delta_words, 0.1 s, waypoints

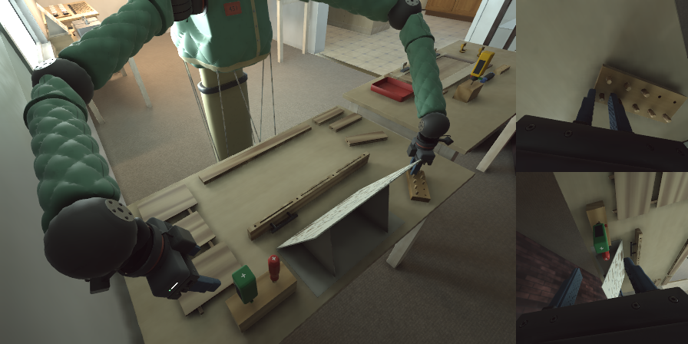R -129 428 212, 35 90 26, -57 -1 82, 70. L 570 747 748, 0 100 0, -15 0 -99, 22. Base. Camera 782, -5 69 72, 100 7 0

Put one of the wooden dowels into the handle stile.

R right 0 tipaway 0 L right 1 up 1 cw 1 B500500500
